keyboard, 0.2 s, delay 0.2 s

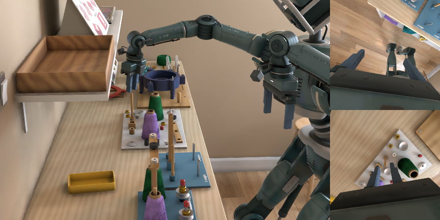R -140 668 1957, -12 99 8, 54 0 84, 28. L 313 529 1299, 0 100 0, -27 0 96, 110. Base. Camera 830, 0 36 93, 100 0 0

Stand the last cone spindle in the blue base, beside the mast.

R> a1 f18 w1
